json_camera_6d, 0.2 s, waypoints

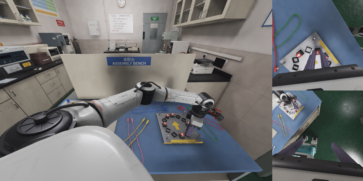R 310 77 -28, 0 85 53, 59 43 -68, 128. L 331 266 576, 0 85 53, -48 46 -74, 19. Base. Head 54 32. Camera 575, 0 -85 -53
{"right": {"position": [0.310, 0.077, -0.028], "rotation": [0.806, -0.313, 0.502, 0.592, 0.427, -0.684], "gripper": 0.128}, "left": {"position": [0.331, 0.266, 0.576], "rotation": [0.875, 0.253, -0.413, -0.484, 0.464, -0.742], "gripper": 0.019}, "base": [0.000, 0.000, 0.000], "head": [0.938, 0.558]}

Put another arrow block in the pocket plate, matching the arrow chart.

{"right": {"position": [0.310, 0.077, -0.028], "rotation": [0.806, -0.313, 0.502, 0.592, 0.427, -0.684], "gripper": 0.128}, "left": {"position": [0.331, 0.266, 0.576], "rotation": [0.875, 0.253, -0.413, -0.484, 0.465, -0.742], "gripper": 0.034}, "base": [0.000, 0.000, 0.000], "head": [0.937, 0.558]}
